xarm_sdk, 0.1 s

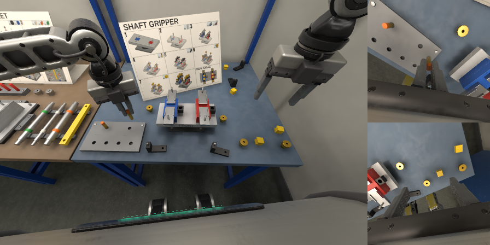R 345 -284 186, 0 0 -100, -36 -93 0, 82. L 403 151 111, -1 0 -100, 31 -95 0, 11. Base. Head -6 54. Camera 112 -7 427, 58 -6 -81, -10 -100 0
right.set_servo_cartesian([344.6, -284.2, 186.0, 179.9, -0.2, -20.9])
right.set_gripper_position(633)
left.set_servo_cartesian([403.5, 150.9, 111.1, 179.9, 0.4, 17.8])
left.set_gripper_position(82)
base.move(0.0, 0.0, 0.0)
head.move(-5.7, 54.4)

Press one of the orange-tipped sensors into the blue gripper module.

right.set_servo_cartesian([344.7, -284.6, 185.8, 180.0, -0.2, -20.9])
left.set_servo_cartesian([407.7, 108.1, 139.5, 179.9, 0.4, 33.2])
left.set_gripper_position(0)
base.move(-0.1, 0.0, 0.0)
head.move(-5.7, 54.2)
